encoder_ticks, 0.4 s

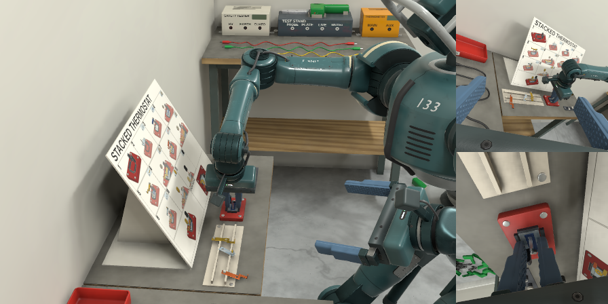R joints 95 22 -107 87 -87 100 -5, 461 -160 29, -15 -39 -91, 93 -37 1, 15. L joints 21 36 33 122 -83 90 1, 414 292 269, 60 -77 -23, -67 -64 37, 110. Torso joints 300. Base. Camera 757 943 754, -22 -86 -46, -96 26 -2
3128,2302,828,3039,1058,3181,1993,15,2284,2454,2421,3439,1104,3076,2061,110,300,0,0,2048

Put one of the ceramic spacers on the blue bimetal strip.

3153,2334,848,3076,1072,3186,1996,18,2285,2454,2420,3440,1104,3075,2062,110,300,0,0,2048
